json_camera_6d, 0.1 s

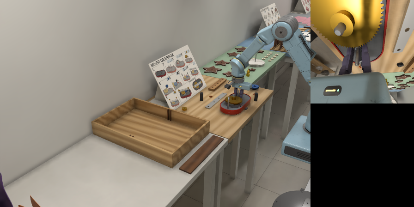R 472 -48 1801, 4 89 45, -80 -24 55, 20. Base. Camera 1702, -4 -89 -46
{"arm": {"position": [0.472, -0.048, 1.801], "rotation": [-0.599, 0.387, -0.701, -0.800, -0.242, 0.550], "gripper": 0.020}, "base": [0.000, 0.000, 0.000]}

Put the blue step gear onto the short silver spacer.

{"arm": {"position": [0.471, -0.071, 1.790], "rotation": [-0.599, 0.388, -0.700, -0.799, -0.242, 0.550], "gripper": 0.020}, "base": [0.000, 0.000, 0.000]}
